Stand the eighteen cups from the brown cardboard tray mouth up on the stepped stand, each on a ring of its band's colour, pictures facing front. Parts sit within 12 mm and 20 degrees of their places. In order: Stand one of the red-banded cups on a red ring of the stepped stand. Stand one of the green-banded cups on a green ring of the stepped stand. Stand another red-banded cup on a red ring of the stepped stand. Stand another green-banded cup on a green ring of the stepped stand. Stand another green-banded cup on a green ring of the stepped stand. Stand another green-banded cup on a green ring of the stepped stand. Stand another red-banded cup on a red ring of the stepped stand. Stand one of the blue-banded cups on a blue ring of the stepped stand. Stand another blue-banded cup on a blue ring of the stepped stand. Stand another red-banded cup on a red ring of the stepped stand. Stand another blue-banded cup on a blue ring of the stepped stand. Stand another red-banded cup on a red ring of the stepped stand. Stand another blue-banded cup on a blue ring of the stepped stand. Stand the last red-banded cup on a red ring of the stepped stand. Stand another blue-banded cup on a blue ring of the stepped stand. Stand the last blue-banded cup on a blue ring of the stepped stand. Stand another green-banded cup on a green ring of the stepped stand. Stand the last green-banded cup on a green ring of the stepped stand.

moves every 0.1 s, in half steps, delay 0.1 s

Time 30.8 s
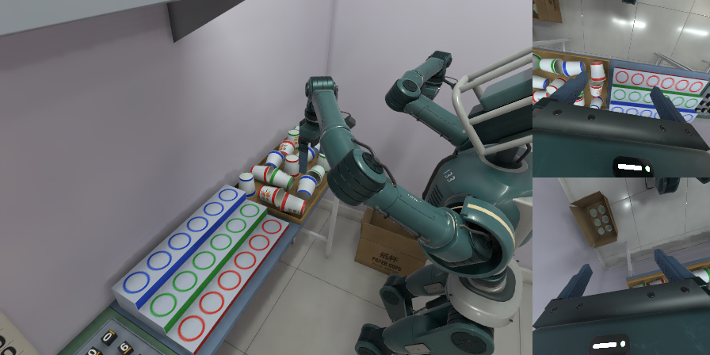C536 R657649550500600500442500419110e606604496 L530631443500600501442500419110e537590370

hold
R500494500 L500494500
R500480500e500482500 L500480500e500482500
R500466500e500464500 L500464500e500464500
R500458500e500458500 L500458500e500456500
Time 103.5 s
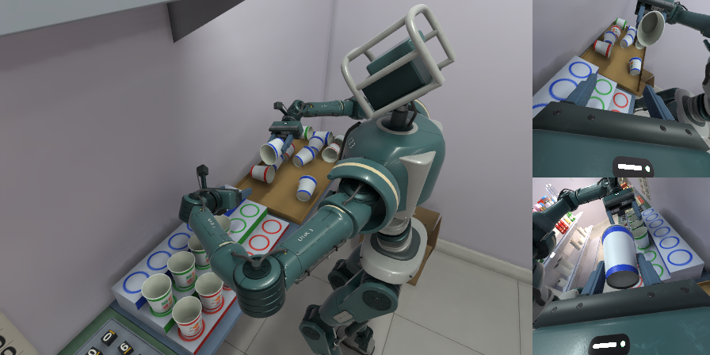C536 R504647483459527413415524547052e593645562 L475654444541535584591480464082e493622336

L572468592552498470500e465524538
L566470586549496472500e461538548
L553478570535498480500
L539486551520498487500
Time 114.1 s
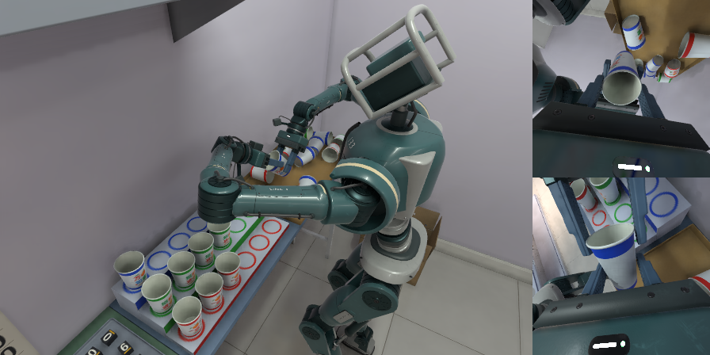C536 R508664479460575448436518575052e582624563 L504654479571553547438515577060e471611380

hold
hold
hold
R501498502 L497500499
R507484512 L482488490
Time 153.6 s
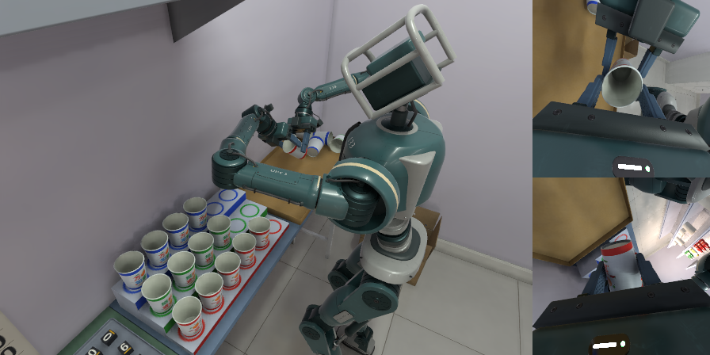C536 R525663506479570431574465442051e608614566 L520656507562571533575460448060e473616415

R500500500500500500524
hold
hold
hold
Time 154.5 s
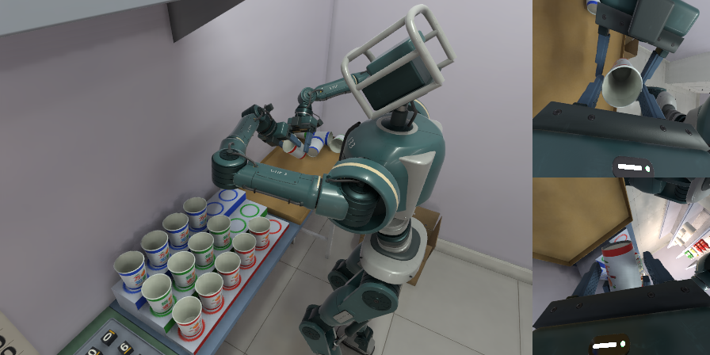C536 R525663507479570431574465442074e608614566 L519655506562571533575459448060e473616415

R510480531 L463480460512522516500
R516482544501498502505 L470504445524540530500
R521496560507496503500 L477518444532554539500
R526514568515492505500 L482522448533560541500e494500468
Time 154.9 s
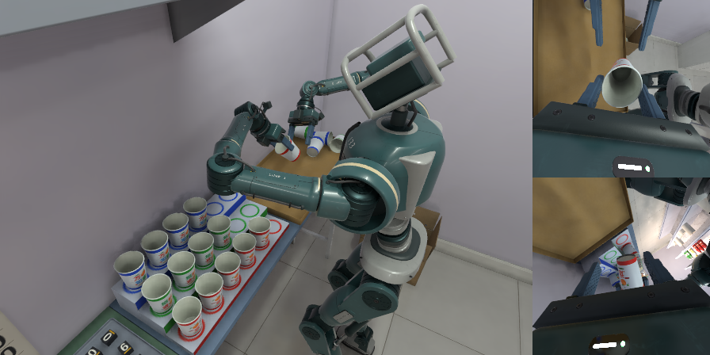C536 R527659515479570432575466443079e612615566 L512653497556577530567479429060e471614407

R528526572519490504500 L486524452530564540500e496496472
R530530574519488504500 L486526452528566541500
R528532572519488504500 L486526452524566539500
R527534570521490503500 L487526454522568538500
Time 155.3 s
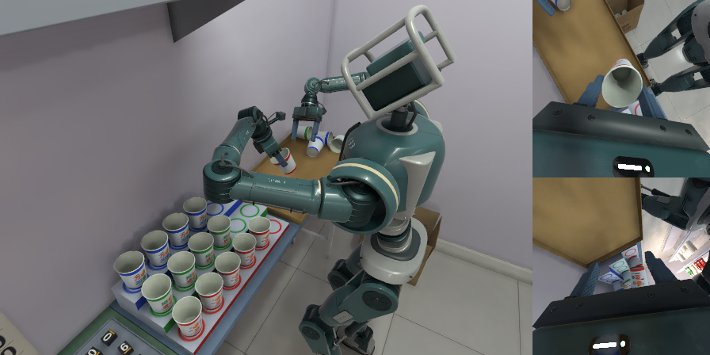C536 R534665531481578440580477445079e619617565 L508658486544586524527513405060e470615400

R529536569521488503500 L487528454518572536500
R528534572521488503500 L487528454517574534500
R527534570518488503500 L487528454513574532500e499498479
R527534570520488502500 L489528453510574531500
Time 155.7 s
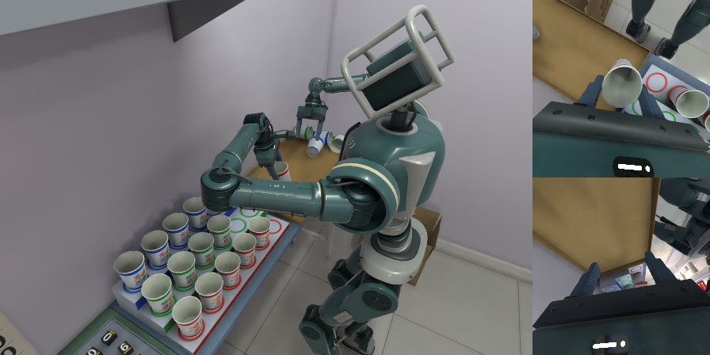C536 R540672546483586451585487449079e623618565 L506664476530594517469527409060e470616395

R528534572520486502500 L489528453509576530500
R528534572520486502500 L487528454506576529500
R527534570520488502500e510498496 L486528455503576527500
R528532567520488502500 L487528454500578526500
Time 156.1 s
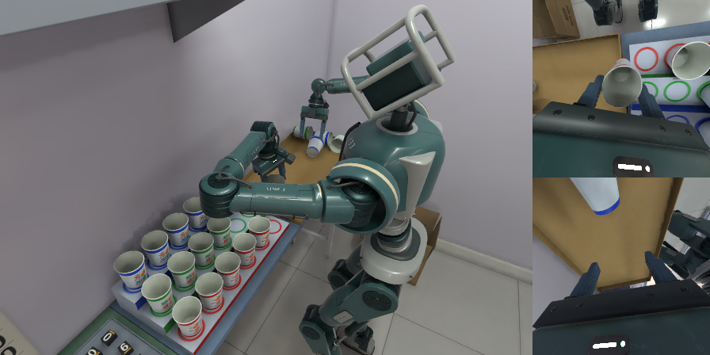C536 R546680562487592462590495457079e626620564 L503670466515598509420518443060e469617391

R524528561517488501500 L489530455496578524500e501498490
R521524553512490500500 L489532460494572520500e500496488
R517520542509494499500 L491538470495552515500e499510491
R511514529 L494542480496528509500e499520494
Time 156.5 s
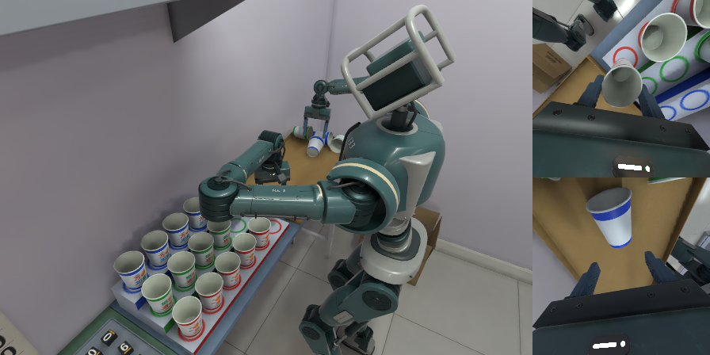C536 R551685575489595471593500464079e627620564 L500677457501600502400501494060e469617388

R505506516 L498530489498512504500e499512498
hold
hold
hold
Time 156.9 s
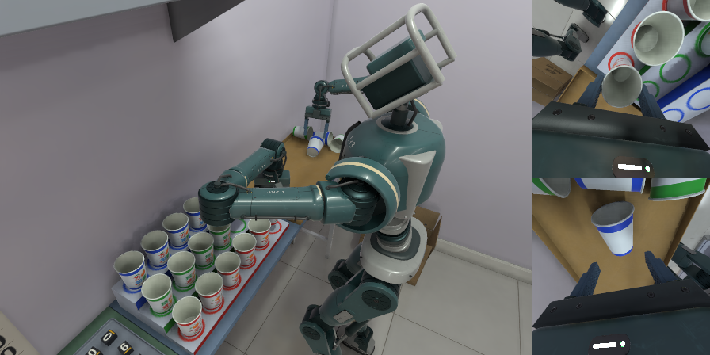C536 R552687577489596473593500465079e627620564 L500682455499600501400499503060e469620387

R499528498 L499512503
R499558498503498501500 L500524504499498498500
R500576500 L500532504
R500576500502500499500 L500534504499498498500
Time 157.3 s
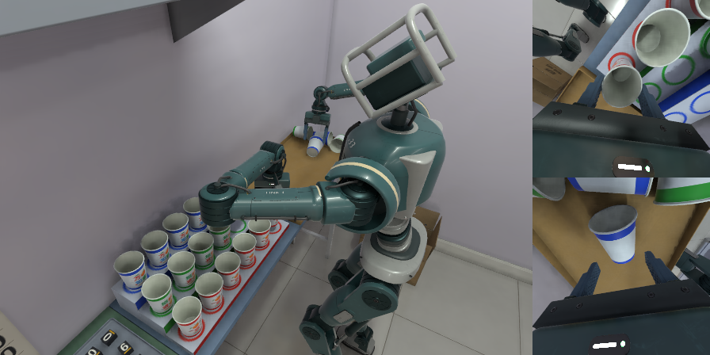C536 R552695577489596474594501466079e626621564 L500686455499600500400499502060e469621388

R500560500 L501530502
R500540500500500500471 L500524500500500500522
R501520502 L500512500
L500504500
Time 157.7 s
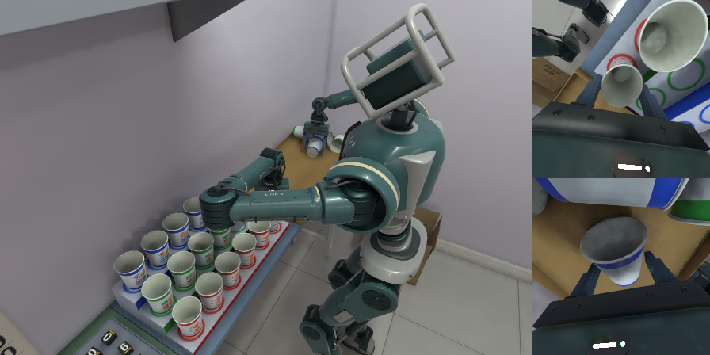C536 R552707577490596473594500465074e622623565 L500692456500600500400500501069e469625389

R500500500
hold
hold
R500496500 L500498500
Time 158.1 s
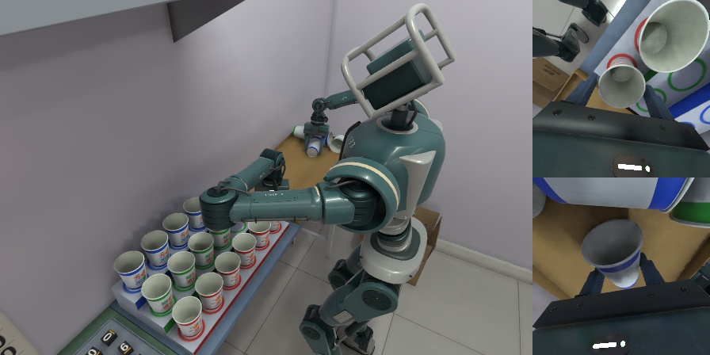C536 R552707577490596474594501465056e622624565 L500692456500600500400500501082e469625389

R500472500 L500492500
R500446496500498500500 L500482500
R494424483499484506500 L500474500
R487416468496464509500 L500466500
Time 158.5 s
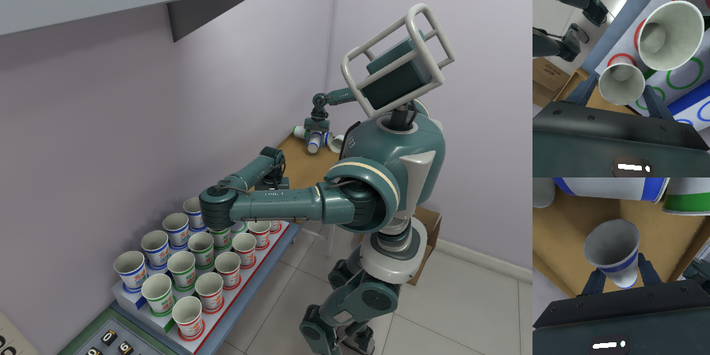C536 R552699576490596474595501467052e624623565 L500689456500600500400500501082e469624389

R482436457496444512500 L503460505503500501500
R481456451495428518500 L506456513506500499500
R482470448492422521500 L509456525511498495500
R479472444492422524500 L514456534517498494500
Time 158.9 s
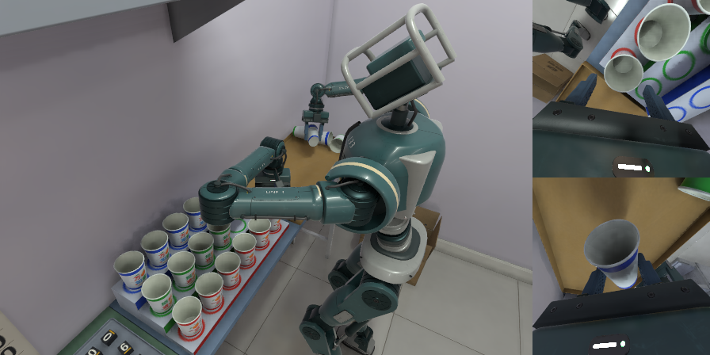C536 R548686567493594467599512512052e624621564 L501680458501600503400501501082e469620389

R479476444493424526500e476492503 L517458542519498493500
R479478444491424527500e476490503 L518460543517498494500e500484512
R478478446489424528500 L519462545517498494500
R478480443489426531500 L518462548520498494500
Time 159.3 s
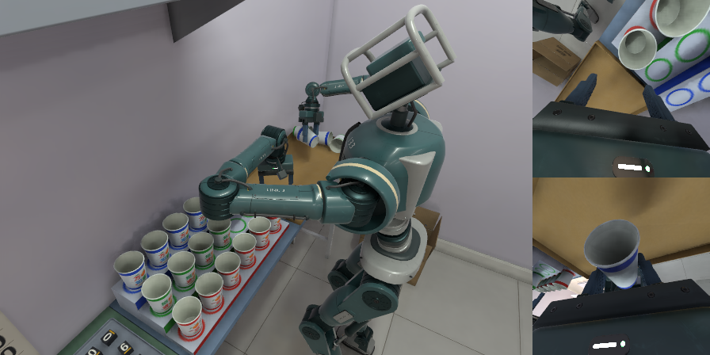C536 R544681555497591458572531562052e620619565 L504671467505598517400505500082e469618390

R477482441488426534500 L519464549519498493500
R479482444488428534500 L521466548519498493500
R479480444486428535500 L521466548519498493500
R478480443486430537500 L521464548519498493500
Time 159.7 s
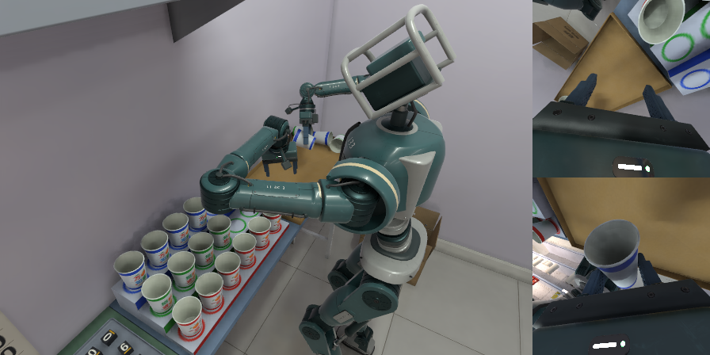C536 R539677542501586450519549585052e614620566 L509663477510595531401510500082e469616394

R477480444485432540500e468500501 L519466549519500493500
R478480446483432541500e472500501 L518466548519498493500
R479480444483432544500e469504500 L520464547519498493500
R478480443483434544500 L520464547517498494500
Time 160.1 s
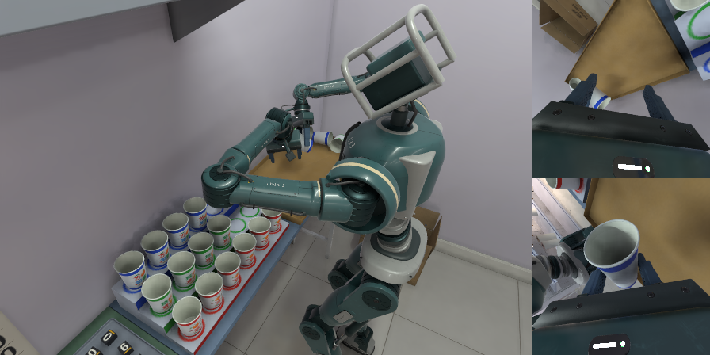C536 R534672530505581441459555573052e607620567 L513655488515589544401516500082e470616398

R477480444481436545500 L519468545517498494500
R478480446482436547500 L517470542516500495500
R479480444480438548500 L513474536514500496500
R479480444481444545500 L513478528510500496500
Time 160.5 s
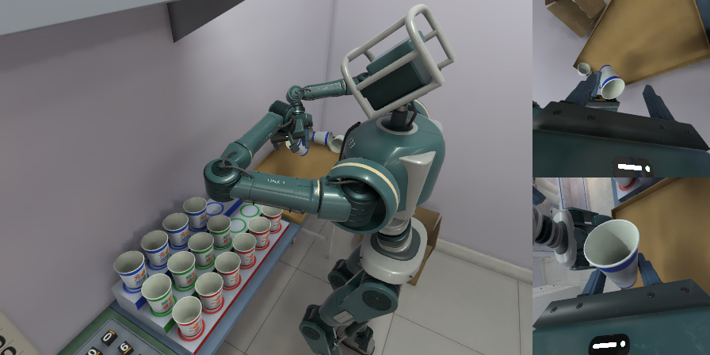C536 R529668517509575434415540534052e600622566 L517648497518582554402520502082e470616403

R480482449485458536500 L510484520506500499500
R481484455489474524500 L506488517504500500500
R489492471495488510500 L504494510
hold
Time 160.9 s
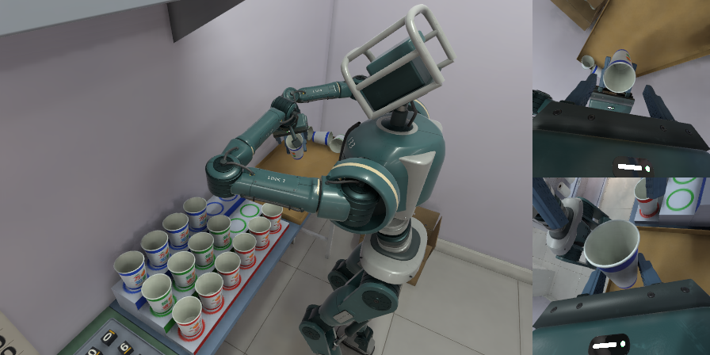C536 R525664507511570430402520505052e593625565 L519645502519579558402521503082e471615407

hold
hold
L500500500
L500502500
L505510504501498502500
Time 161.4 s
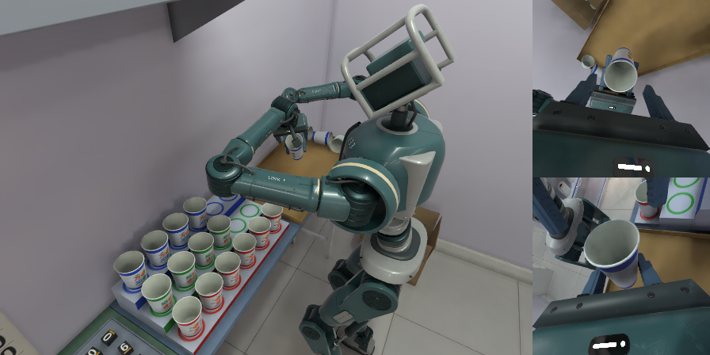C536 R525664506511570430402520505052e592625565 L519645502519579558402521503082e471615407

L508520509502496503500
L510526515500498504500e503500517
Re501492497 L507528519500498504500e503500517
L504526518
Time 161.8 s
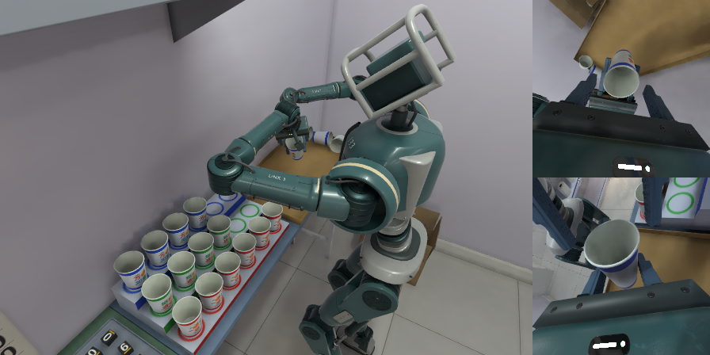C536 R525664506511570430402520505052e592625565 L521649504516579559402519501082e472616409

L504520514501500502476
L503512508
hold
hold
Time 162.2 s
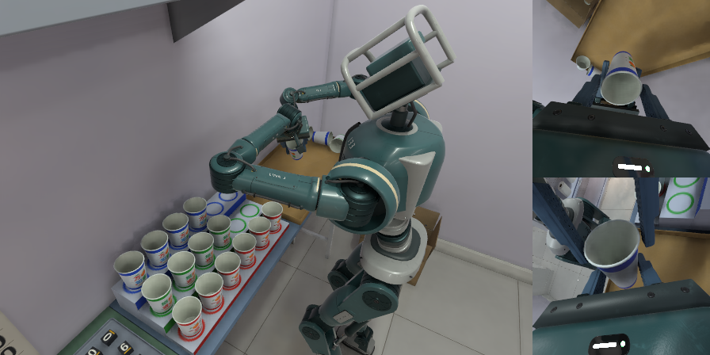C536 R525664506511570430402520505052e592624565 L521653507515579559402517501065e472617412

hold
R500500500500500500497
R500500500500500500523
hold
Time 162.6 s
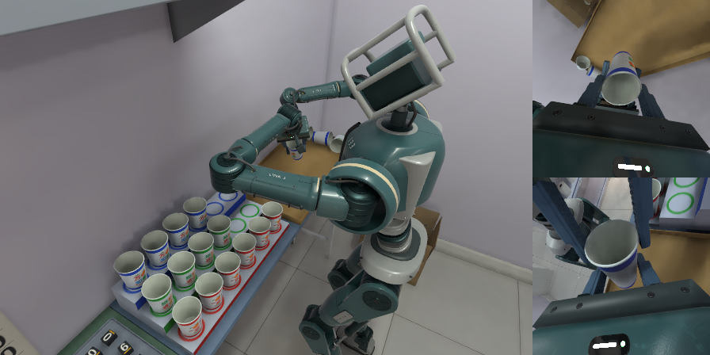C536 R525664506511570430402520505050e592624565 L521653507515579559402517501060e472617412

hold
hold
hold
hold
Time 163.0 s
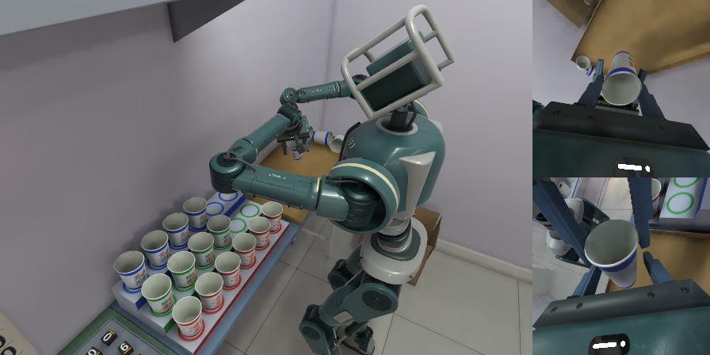C536 R525664506511570430402520505074e592624565 L521653507515579559402517501060e472617412

R499496503 L499496498
R497482521 L496482486
R498470542502502499506 L489468471499498498500
R512482568511514488500 L465470456491486494500
R528504591525528475500 L441480447484472489500
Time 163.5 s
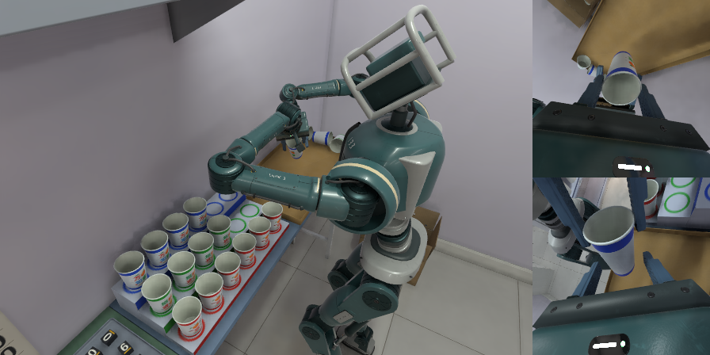C536 R525661511511571430402520505076e593623565 L520649504515579559402518500060e472615409

R537520600532540468500 L427494447477460486500
R541528599534548464500 L420506448472450482500
R542532597537552465500e546482502 L417514450471444483500
R542534594539552468500 L417516450471444488500
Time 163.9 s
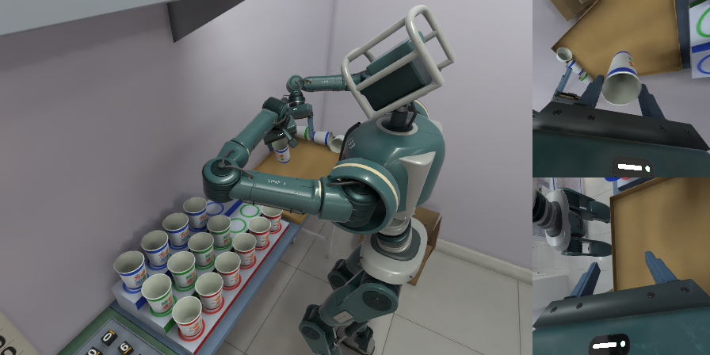C536 R532664532510582443415536538080e602620566 L505648492508587549408526470060e470613398

R542534594538552474500 L417516450475444490500
R543536596537556477500 L415518452476440492500
R541534595537558479500 L418518452476440496500
R541532595536558482500 L418516452477440498500
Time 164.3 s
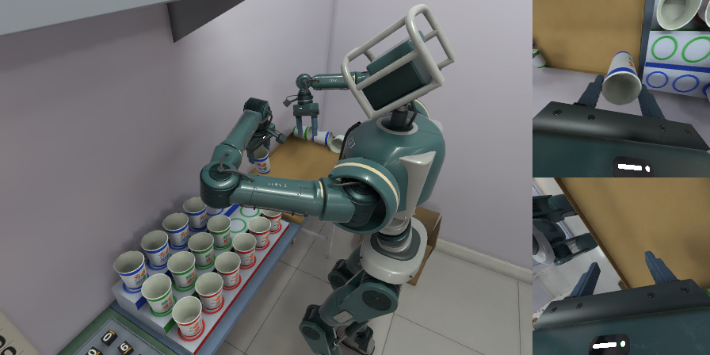C536 R541671552509593464447535577080e612618566 L487651481498594533434524429060e470611392

R542532594536558487500 L418516452481440500500e503486486
R542532594536558489500 L418516452483440503500
R542530594536560494500 L418514452484438508500
R541530595536560497500 L419518454485438510500
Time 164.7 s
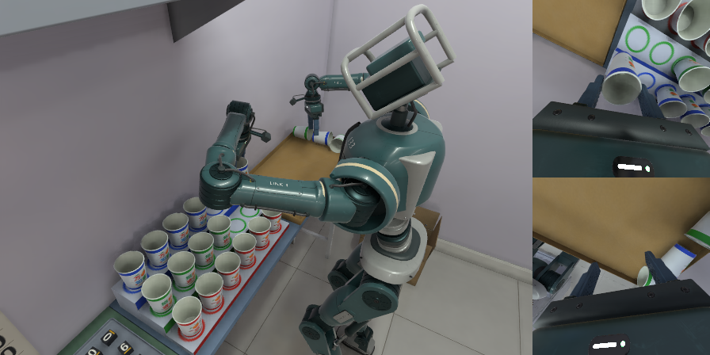C536 R551678573508599486491515599080e620620565 L469655471488598515473512404060e471608389

R542530594535560499500e526502493 L420522456488442510500
R539528589533556503500 L429524457490448511500
R531522572525542506500 L453532470494466509500
R525518555517526504500 L476538484496484505500
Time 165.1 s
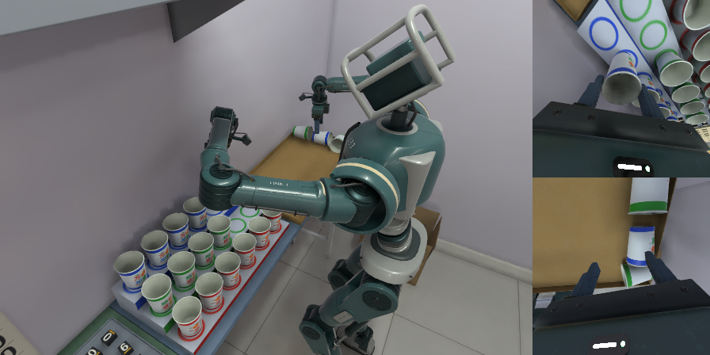C536 R559684591508600506531492595080e626621564 L454659462479598500512503401060e471609388

R514510529508512502500 L490526495
R504504510
hold
hold
